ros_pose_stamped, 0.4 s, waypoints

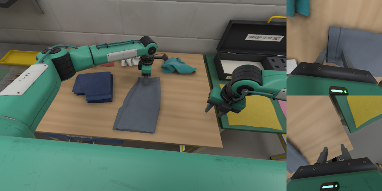R 402 -271 913, -1 1 -100, -34 -94 -1, 44. L 627 30 828, -10 0 -99, -99 1 10, 52. Base. Head 5 57. Camera 125 5 1433, 54 5 -84, 9 -100 0
right_pose: {position: {x: 0.4019, y: -0.2715, z: 0.9132}, orientation: {x: -0.985, y: 0.171, z: 0.004, w: 0.005}}
right_gripper: {position: 0.0437}
left_pose: {position: {x: 0.6270, y: 0.0299, z: 0.8278}, orientation: {x: 0.704, y: -0.709, z: -0.036, w: 0.037}}
left_gripper: {position: 0.0518}
base: {forward: 0.0000, left: 0.0000, turn_left: 0.000}
head: {pan: 0.086, tilt: 0.996}

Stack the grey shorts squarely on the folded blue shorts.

right_pose: {position: {x: 0.4019, y: -0.2716, z: 0.9132}, orientation: {x: -0.985, y: 0.171, z: 0.003, w: 0.005}}
left_pose: {position: {x: 0.6275, y: 0.0299, z: 0.8160}, orientation: {x: 0.704, y: -0.709, z: -0.036, w: 0.036}}
base: {forward: 0.0000, left: 0.0001, turn_left: 0.000}
